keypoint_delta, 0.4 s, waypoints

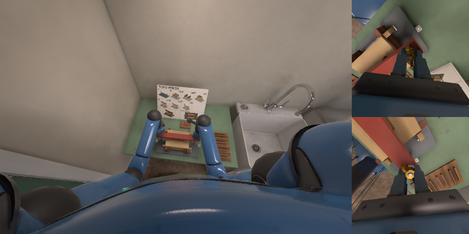R 148 770 317, 0 100 1, 53 -1 85, 20. L -119 770 348, 0 100 0, -58 0 82, 20. Base. Camera 943, 0 85 53, 100 0 0

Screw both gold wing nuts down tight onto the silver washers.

R500500499486500473514500525 L500500500483500524518500475 B500500500
